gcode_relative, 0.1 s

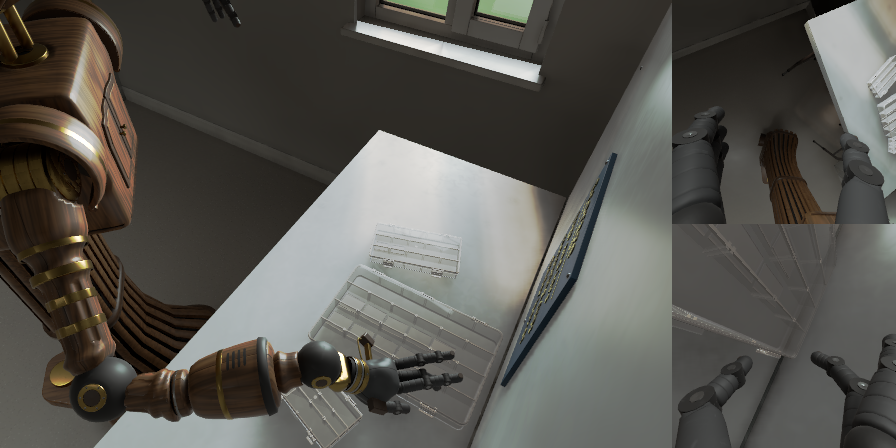R 646 -600 74, 78 -18 -60, 62 5 78, 67, tips 0 -46 145, 23 103 129, 0 39 147, -23 103 129. L 423 378 385, 30 -16 -94, 23 -94 24, 126, tips 0 76 145, 23 -74 147, 0 -74 147, -23 -74 147. Camera 413 -896 945, 16 65 -75, 97 -23 0

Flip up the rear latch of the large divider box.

T1 G91 G1 X1.4 Y-2.8 Z-6.0 A0.0 B0.0 C0.0 S51.8
T1 M100 (thumb) 0.0 2.1 0.0
T1 M100 (middle) 0.0 4.1 0.0
